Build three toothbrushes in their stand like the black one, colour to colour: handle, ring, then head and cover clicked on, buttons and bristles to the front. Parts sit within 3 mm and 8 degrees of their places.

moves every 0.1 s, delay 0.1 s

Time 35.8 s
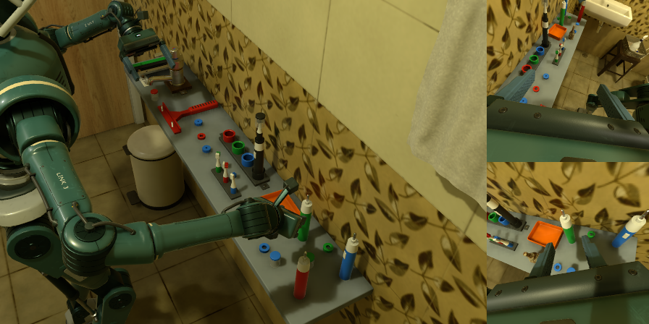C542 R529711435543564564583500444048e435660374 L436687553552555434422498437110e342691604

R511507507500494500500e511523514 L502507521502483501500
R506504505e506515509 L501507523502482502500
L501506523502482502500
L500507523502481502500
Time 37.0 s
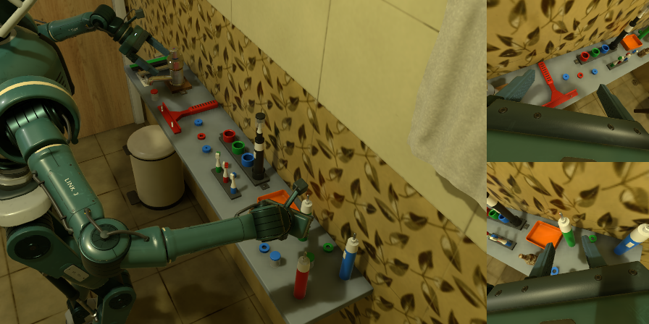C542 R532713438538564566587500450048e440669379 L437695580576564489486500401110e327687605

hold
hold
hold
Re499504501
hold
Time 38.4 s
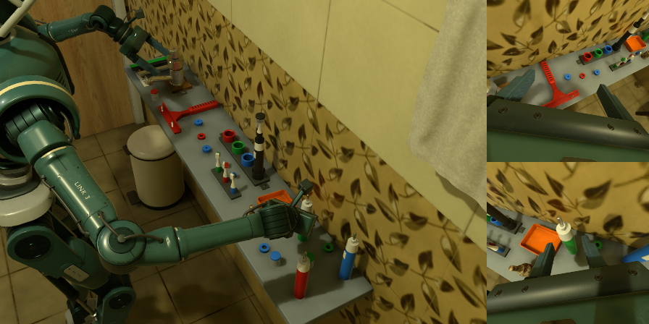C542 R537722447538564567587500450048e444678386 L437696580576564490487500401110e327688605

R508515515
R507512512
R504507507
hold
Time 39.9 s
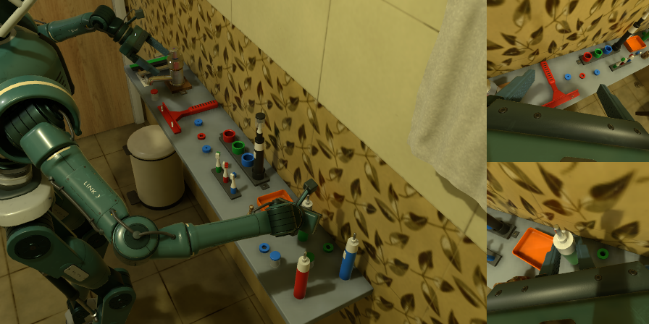C542 R540728453538564566587500450026e448684394 L437696580576564490487500401110e327688605

R494472504500503500500
R486468509500506500500e491484480
R478466514500510500500
R471464519500513500500
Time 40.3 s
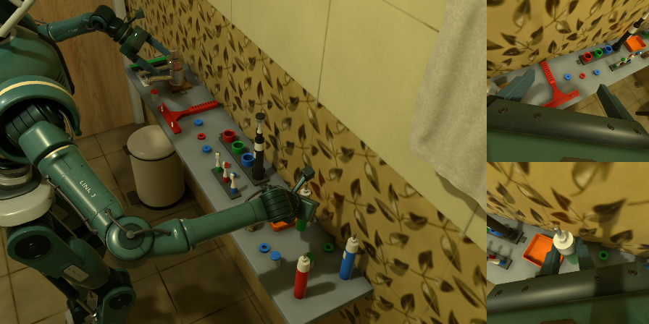C542 R538718455541565564584500446026e446679389 L437696580576564490487500401110e327688605

R468464521501514500500
R467465522501515500500
R467466522501515501500
R468465522501515501500
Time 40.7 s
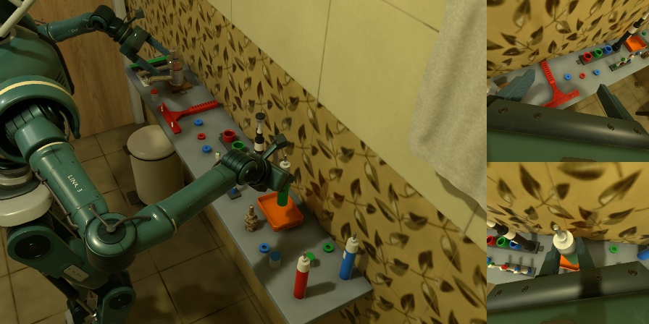C542 R525703463555565553571498429026e442666380 L437696580576564490487500401110e327688605

R469465520501515501500
R470466520501515501500
R470469521500516500500
R472473524500517500500
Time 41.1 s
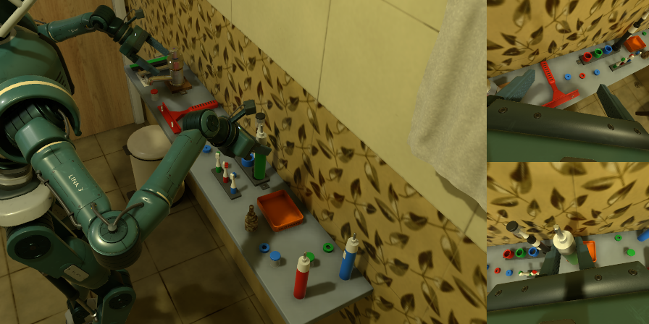C542 R511687472565564540553500415026e445668383 L437696580576564490487500401110e327688605

R477484529500518500500
R483497533500518501500e532521563
R491512538500518501500e528508559
R497523540500517501500e523499554
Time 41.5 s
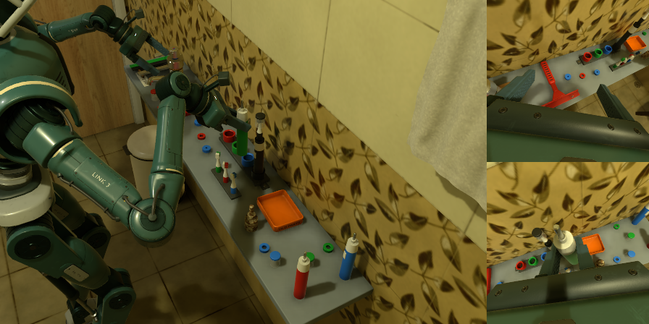C542 R501680484574564522529500404026e458679404 L437696580576564490487500401110e327688605

R501530539500516500500e518495550
R503532538500516500500e515492549
R503533538500516501500e511492550
R503533539500515501500e507491553
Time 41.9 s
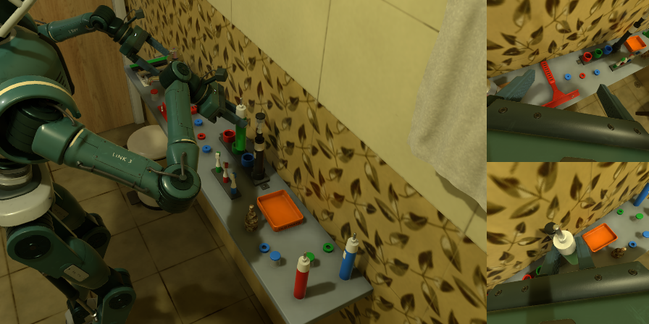C542 R501691501577564502503499400026e466678427 L437696580576564490487500401110e327688605

R502534539501515500500e504488552
R502533538501515500500e499488554
R502532536500515501500e494489555
R501530534500513501500e490489553
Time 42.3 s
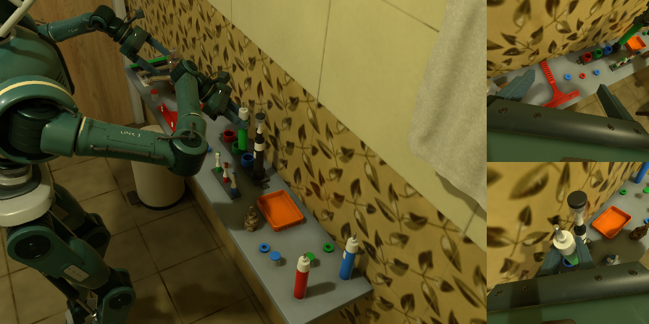C542 R503705517576563484480500402026e468673451 L437696580576564490487500401110e327687605

R501523526501510501500e490490541
R500515517501507501500e491493528
R500508508e495497514
hold
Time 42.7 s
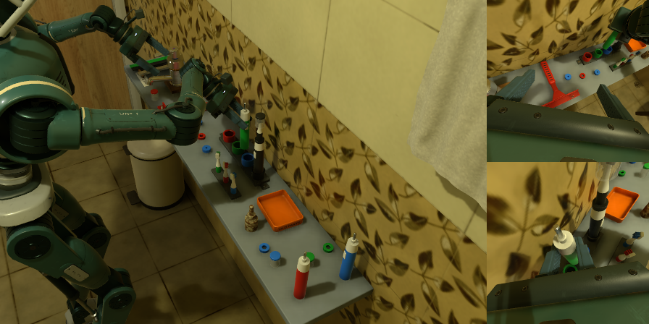C542 R504715529572564472464500407026e464669469 L437696580576564490487500401110e327688605

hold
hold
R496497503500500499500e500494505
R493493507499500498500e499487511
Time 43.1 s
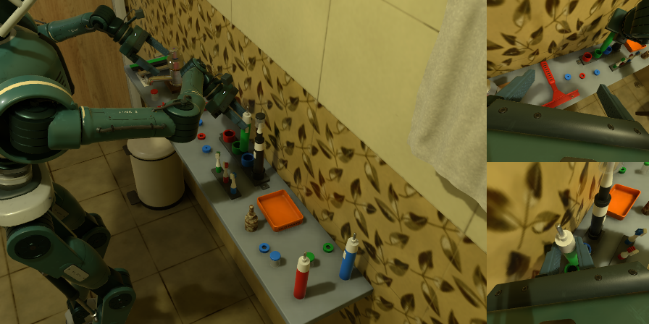C542 R504716529572564472464500407026e463669470 L437696580576564490487500401110e327688605

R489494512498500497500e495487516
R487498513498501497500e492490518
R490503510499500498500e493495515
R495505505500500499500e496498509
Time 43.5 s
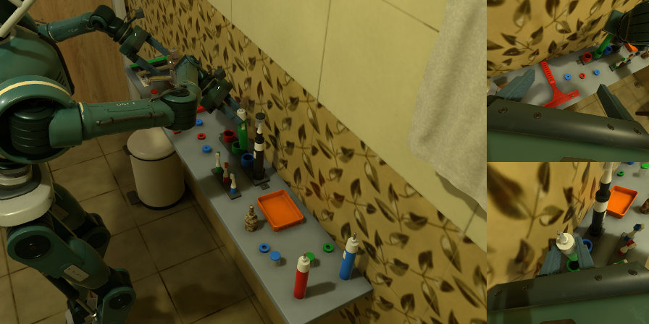C542 R499714534574560470463499407026e461664476 L437696580576564490487500401110e327688605

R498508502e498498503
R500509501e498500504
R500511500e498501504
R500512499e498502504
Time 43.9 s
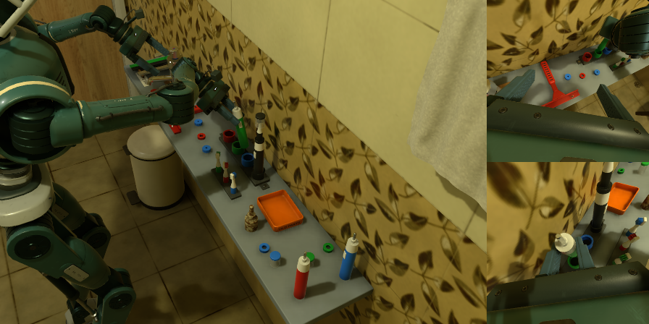C542 R498717535575559470463500407026e460663479 L437696580576564490487500401110e327688605

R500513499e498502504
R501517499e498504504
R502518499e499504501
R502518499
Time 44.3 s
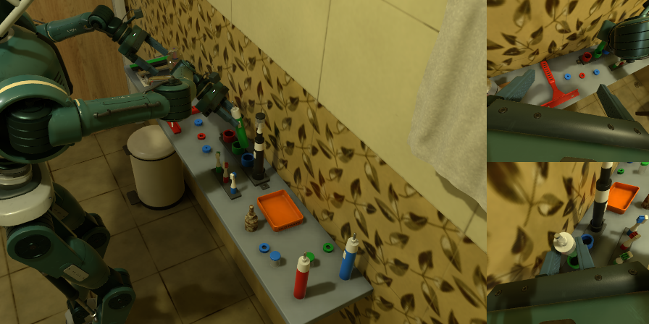C542 R497717535576557470463500407026e459662481 L436695580577564490487500401110e327687605

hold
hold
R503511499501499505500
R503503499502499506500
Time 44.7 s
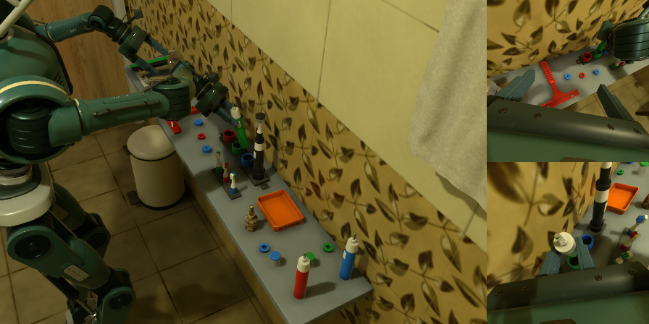C542 R497718535577557470463500407026e459662481 L436695580577564490487500401110e327687605

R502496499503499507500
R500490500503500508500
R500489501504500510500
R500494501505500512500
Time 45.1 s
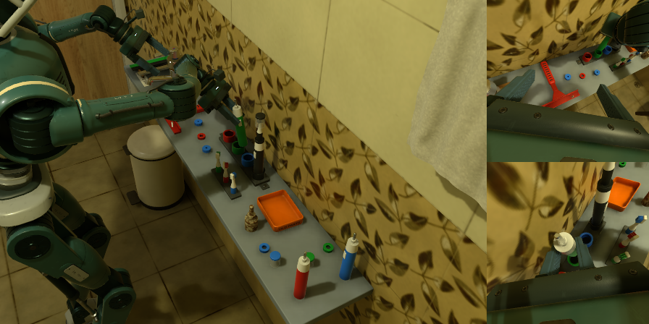C542 R498715535570566472464500407026e461659478 L437696580576564490487500401110e327688605

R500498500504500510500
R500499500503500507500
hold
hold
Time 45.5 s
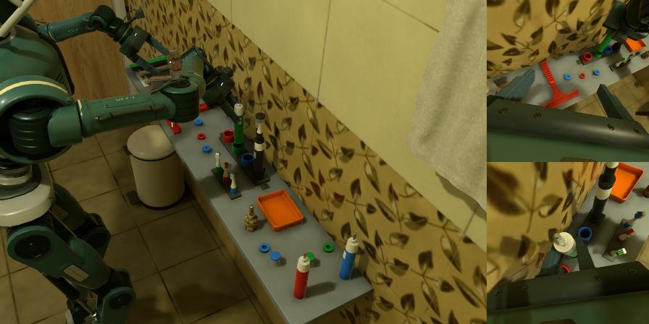C542 R498714535560576477464500407026e464658474 L437696580576564490487500401110e327687605

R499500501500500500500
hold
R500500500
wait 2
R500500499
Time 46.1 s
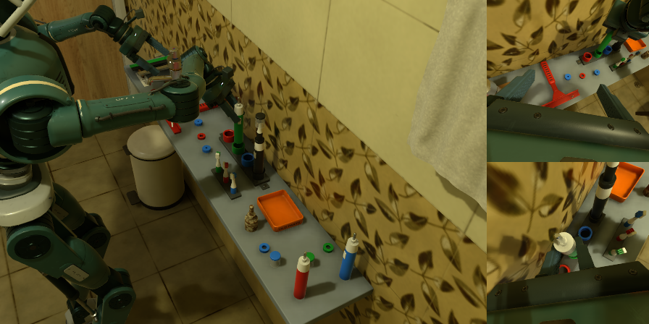C542 R498714535560576477464500407026e464658474 L437696580576564490487500401110e327687605

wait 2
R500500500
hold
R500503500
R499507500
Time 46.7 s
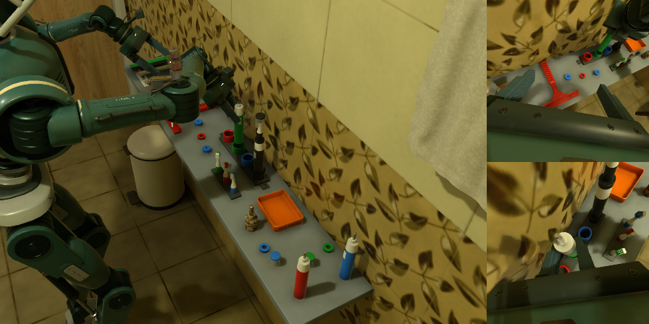C542 R498715535560576477464500407026e464658474 L437696580576564490487500401110e327687605

R499509500
R499509500
R500510500
R500511500
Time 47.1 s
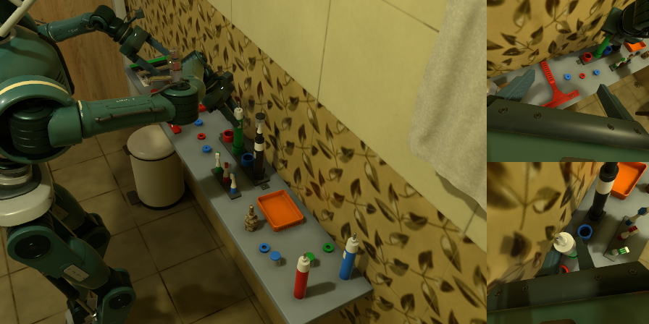C542 R498719535560576477464500407026e463660474 L437696580576564490487500401110e327687605

R500512500
R500513500
R500510500
hold
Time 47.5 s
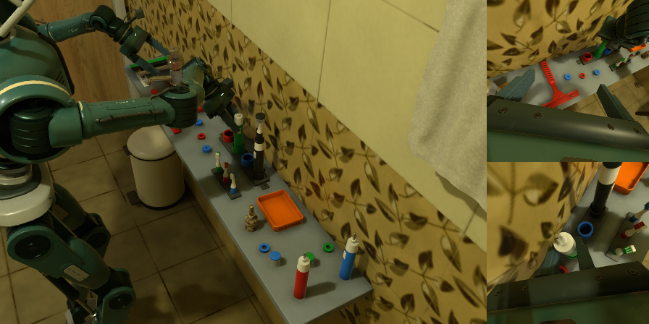C542 R498723535560576477464500407026e463662475 L437696580576564490487500401110e327687605

hold
R500502500500500501500
hold
hold
R500502499500500501515
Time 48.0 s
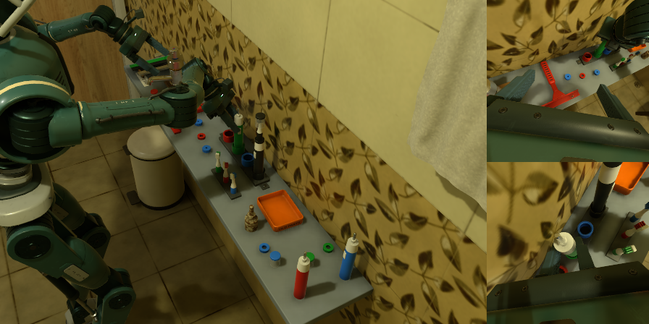C542 R498724535560576476463500407026e462663475 L437696580576564490487500401110e327687605

hold
R500502500
hold
R496497502
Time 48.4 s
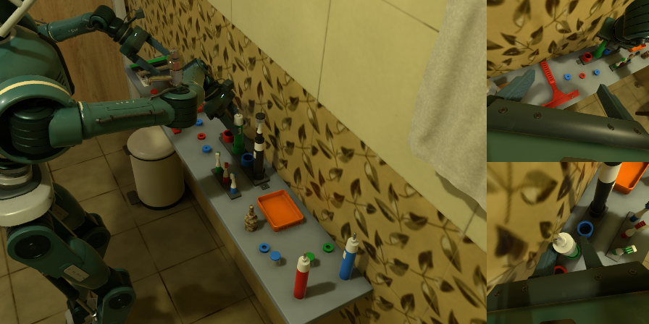C542 R498724535560576476463500407041e462663475 L437696580576564490487500401110e327687605

R490491504
R483484507500499500500
R477477509500498499500
R480476507500494499500
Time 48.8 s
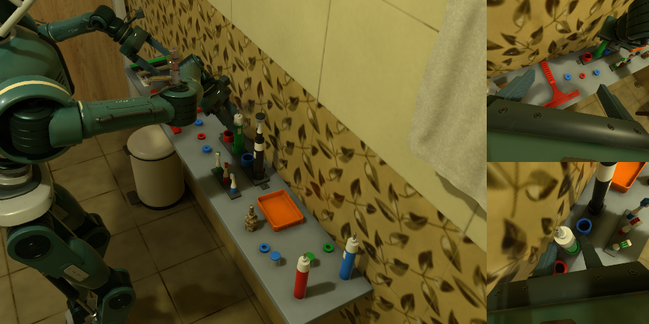C542 R494721537560577477464500407041e462661476 L437696580576564490487500401110e327687605

R491481502499488499500
R500487497499484499500
R504491496500482498500
R504493496500482498500
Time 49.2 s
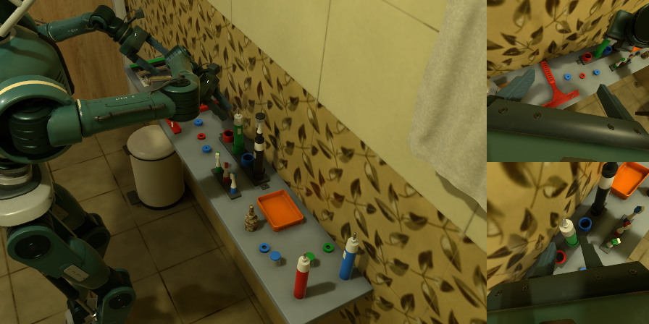C542 R489712538564575486479499402041e465656472 L437696580576564490487500401110e327687605

R504494496500482498500
R504495495500482498500
R504496495501482498500
R503497496501482498500
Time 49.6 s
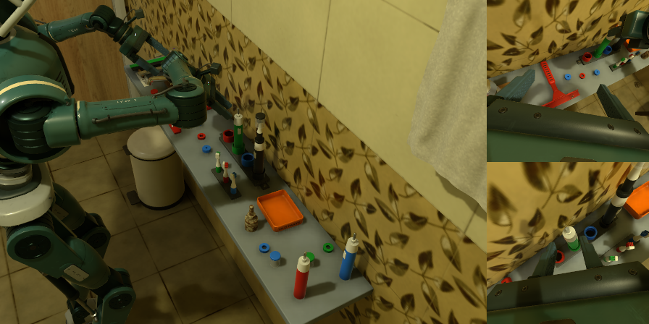C542 R491710536568573504507499400041e469653462 L437696580576564490487500401110e327687605

R503497496500483498500
R503498496501483498500e505492475
R503499496501482499500
R502500496501482499500
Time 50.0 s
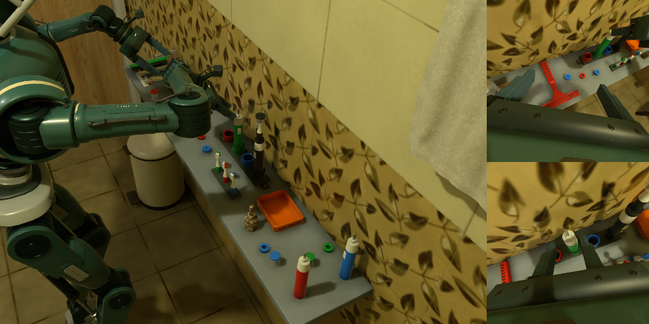C542 R492709535567571523533500406041e472650451 L437696580576564490487500401110e327687605

R502501496501482498500
R502502496501482498500
R502502496502482499500
R501503496502482499500
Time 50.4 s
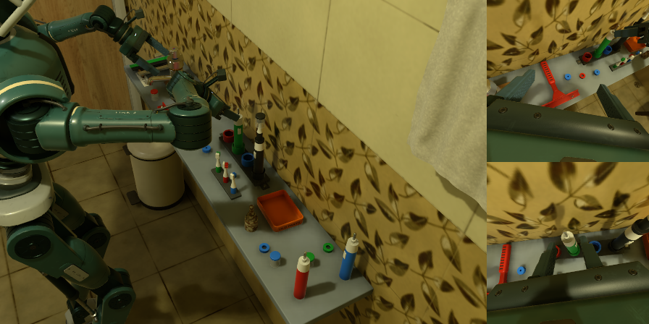C542 R493709533560569541557499418041e473649439 L437696580576564490487500401110e327687605

R501505495502483498500e499497477
R501506495502483498500
R501506496502482499500
R501507495502482499500
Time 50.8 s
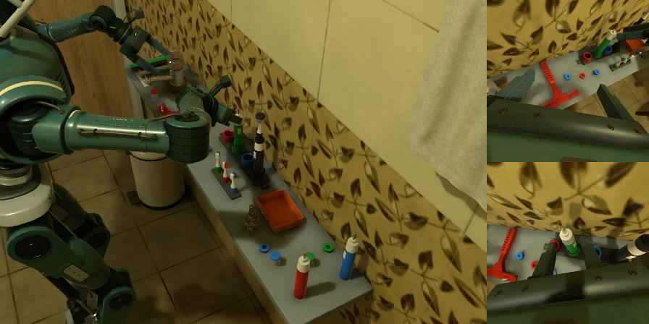C542 R493711531548567557577499436041e472649429 L437696580576564490487500401110e327688605

R501507495502483499500
R501507496502486500500
R500505498501490500500
R500503499501495500500
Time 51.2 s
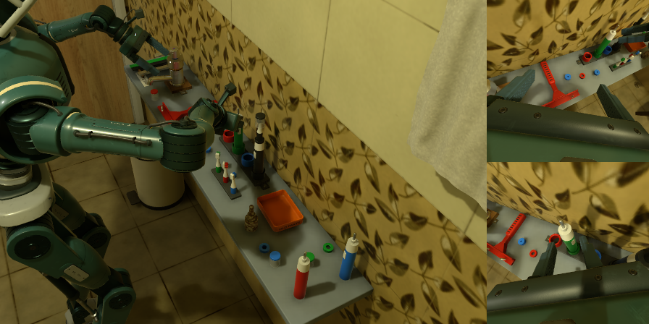C542 R494714529533565569590500457041e471648422 L437696580576564490487500401110e327688605

R500501499500498500500
hold
R500500501500500500500
hold
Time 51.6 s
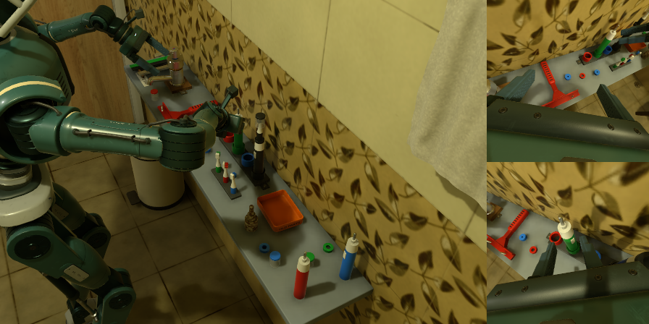C542 R494715528529565570592500462041e471647422 L437696580576564490487500401110e327688605

hold
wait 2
R499500500
hold
hold
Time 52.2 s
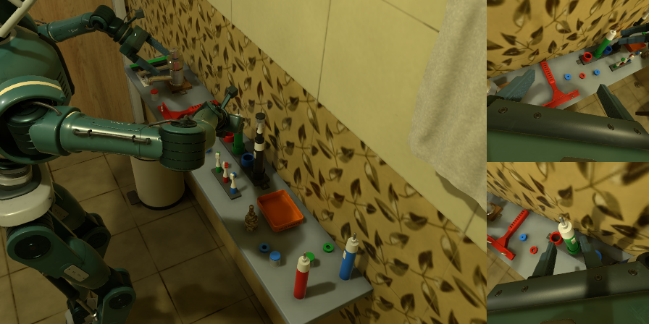C542 R494715529529565570592500461041e471647422 L437696580576564490487500401110e327688605

hold
R503506506
R507512512
R509516516
R508516516e503508521
